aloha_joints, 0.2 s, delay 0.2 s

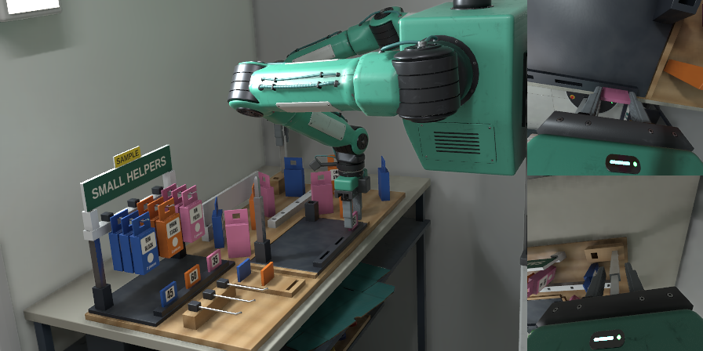R joints 93 41 -120 52 110 -69 2, 739 -480 165, 1 0 -100, 7 -100 0, 36. L joints 86 -12 -121 93 84 -60 -73, 385 -160 61, 0 0 -100, 0 -100 0, 49. Torso joints 791. Base. Camera -272 1444 724, 47 -83 -29, -88 -47 -8
[1.506, -0.201, -2.107, 1.627, 1.464, -1.055, -1.272, 0.45, 1.624, 0.718, -2.092, 0.904, 1.919, -1.211, 0.039, 0.33, 0.791, 0.000, 0.000, 0.000]

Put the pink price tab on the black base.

[1.504, -0.202, -2.107, 1.623, 1.466, -1.055, -1.275, 0.60, 1.622, 0.717, -2.091, 0.902, 1.921, -1.212, 0.037, 0.15, 0.791, 0.000, 0.000, 0.000]
